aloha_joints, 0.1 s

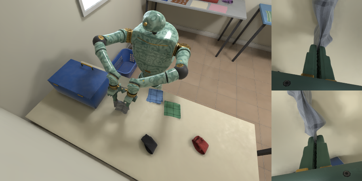R joints 123 18 -117 81 123 -74 -11, 625 -87 146, 25 6 -97, 97 0 25, 3. L joints 119 11 -112 75 123 -74 -9, 623 19 144, 23 -14 -96, -97 -1 -23, 3. Torso joints 228. Base. Camera 990 243 960, -51 -23 -83, -42 91 1
[2.075, 0.193, -1.955, 1.307, 2.150, -1.287, -0.155, 0.03, 2.147, 0.314, -2.046, 1.416, 2.140, -1.295, -0.184, 0.03, 0.228, 0.000, 0.000, 0.000]

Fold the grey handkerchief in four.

[2.075, 0.193, -1.955, 1.307, 2.150, -1.287, -0.154, 0.03, 2.147, 0.315, -2.045, 1.416, 2.139, -1.295, -0.183, 0.03, 0.228, 0.000, 0.000, 0.000]
